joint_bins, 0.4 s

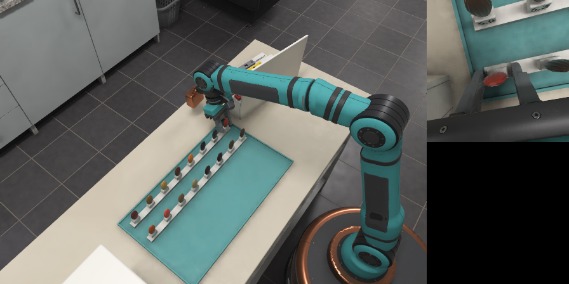R joints -12 16 92 1 92 4, 714 140 39, -34 -5 -94, -13 99 0, 38. Base. Camera 150 753 1096, 42 -41 -81, -70 -72 0

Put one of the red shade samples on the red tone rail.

128 128 128 128 128 128 44 128 128 128
